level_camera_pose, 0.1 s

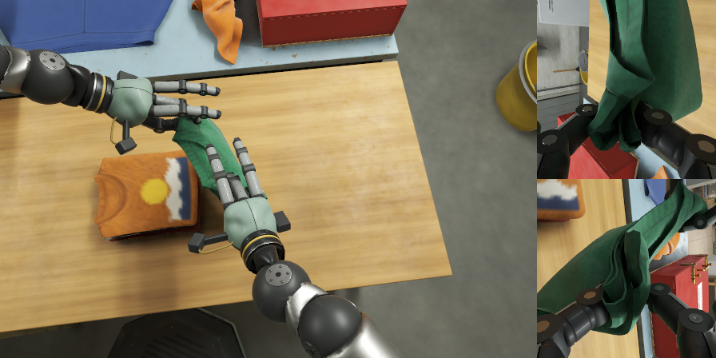R -60 624 180, -36 55 75, -4 -81 58, 3, tips 0 -13 145, 23 78 145, 0 7 148, -23 78 145. L -139 626 305, 75 66 2, -65 75 -11, 4, tips 0 10 145, 23 -77 145, 0 -12 148, -23 -78 145. Base. Camera 913, 1 95 30, 100 -1 0
R485656295464555575496419558003t500500500i500500500m500500500r500500500 L465657326575566502435575489004t500500500i500500500m500500500r500500500 B500500500

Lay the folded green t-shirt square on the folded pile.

R481658295472555578502419558000t500516494m500473485 L464659327575566495434575495000t500492497i500499500m500515494
